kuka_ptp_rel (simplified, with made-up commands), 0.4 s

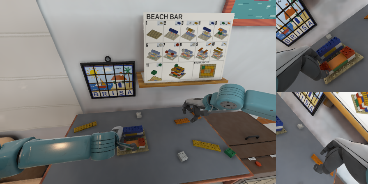R joints 11 88 -7 128 61 -59 46, 445 -377 153, 0 0 -100, 100 0 0, 26, tips 15 18 124, 15 75 125, 6 44 74. L joints 81 18 -96 113 32 -80 96, 449 -25 61, -1 -14 -99, -99 13 0, 15, tips 15 -26 124, 16 -67 125, 6 -45 63. Torso joints 274. Base. Head -16 34. Camera 166 -24 548, 80 -23 -56, -28 -96 0

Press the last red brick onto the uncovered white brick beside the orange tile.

R: PTP_REL {A1 0.44, A2 -0.60, A3 0.22, A4 -0.18, A5 0.24, A6 -0.70, A7 -0.59}
R: GRIP(25.8)
L: PTP_REL {A1 -0.21, A2 -0.32, A3 -1.62, A4 -1.06, A5 -0.97, A6 1.38, A7 0.90}
L: GRIP(0.2)
L: SET_thumb({thumb_x 0.1, thumb_y -2.3, thumb_z -0.6})
L: SET_index({index_x 0.2, index_y 2.5, index_z -1.0})
SET_torso({t1 -1.6})
